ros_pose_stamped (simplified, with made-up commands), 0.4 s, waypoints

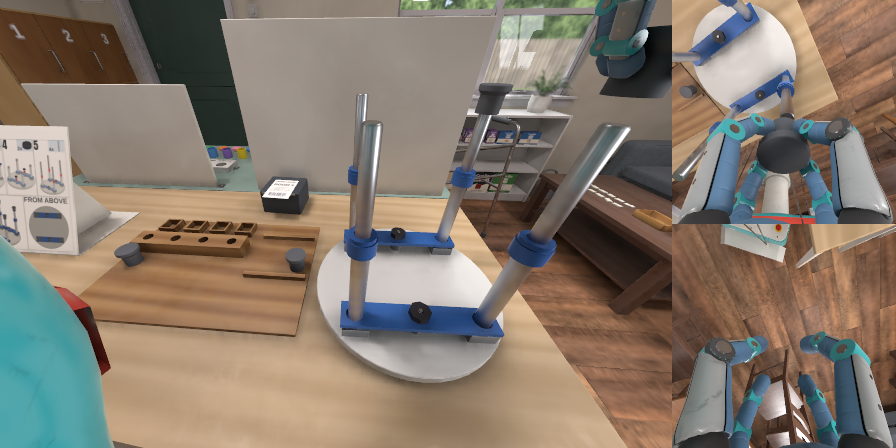R 302 -400 1181, 1 0 -100, 87 -49 1, 46, tips 0 -30 123, 29 0 123, 0 29 123, -29 0 123. L 441 -3 1169, 0 0 -100, 75 -66 0, 28, tips 0 21 122, 21 0 122, 0 -21 122, -20 0 122. Base. Head 38 36. Camera 145 54 1168, 64 50 -59, 62 -79 0
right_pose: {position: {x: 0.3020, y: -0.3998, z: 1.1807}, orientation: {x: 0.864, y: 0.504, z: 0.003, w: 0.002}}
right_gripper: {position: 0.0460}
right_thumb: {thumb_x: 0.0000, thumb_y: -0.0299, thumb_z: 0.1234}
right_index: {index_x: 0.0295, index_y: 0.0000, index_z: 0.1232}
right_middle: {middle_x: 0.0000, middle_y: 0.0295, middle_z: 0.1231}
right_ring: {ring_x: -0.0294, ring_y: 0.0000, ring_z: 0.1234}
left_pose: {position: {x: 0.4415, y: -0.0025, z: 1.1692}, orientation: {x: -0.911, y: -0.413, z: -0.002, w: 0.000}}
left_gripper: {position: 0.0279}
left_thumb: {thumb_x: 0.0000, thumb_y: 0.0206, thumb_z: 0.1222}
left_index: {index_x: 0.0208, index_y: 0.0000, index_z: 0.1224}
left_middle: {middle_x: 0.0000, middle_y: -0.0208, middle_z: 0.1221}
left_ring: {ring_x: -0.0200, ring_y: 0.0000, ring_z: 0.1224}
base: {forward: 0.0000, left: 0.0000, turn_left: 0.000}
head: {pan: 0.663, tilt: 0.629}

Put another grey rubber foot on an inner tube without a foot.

right_pose: {position: {x: 0.3018, y: -0.3995, z: 1.1808}, orientation: {x: 0.864, y: 0.504, z: 0.003, w: 0.002}}
right_gripper: {position: 0.0469}
right_thumb: {thumb_x: 0.0000, thumb_y: -0.0302, thumb_z: 0.1235}
right_index: {index_x: 0.0300, index_y: 0.0000, index_z: 0.1233}
right_middle: {middle_x: 0.0000, middle_y: 0.0302, middle_z: 0.1235}
right_ring: {ring_x: -0.0299, ring_y: 0.0000, ring_z: 0.1234}
left_pose: {position: {x: 0.4440, y: -0.0064, z: 1.1538}, orientation: {x: -0.911, y: -0.413, z: -0.002, w: -0.001}}
left_gripper: {position: 0.0131}
left_thumb: {thumb_x: 0.0000, thumb_y: 0.0117, thumb_z: 0.1186}
left_index: {index_x: 0.0069, index_y: 0.0000, index_z: 0.1163}
left_middle: {middle_x: 0.0000, middle_y: -0.0081, middle_z: 0.1164}
left_ring: {ring_x: -0.0063, ring_y: 0.0000, ring_z: 0.1163}
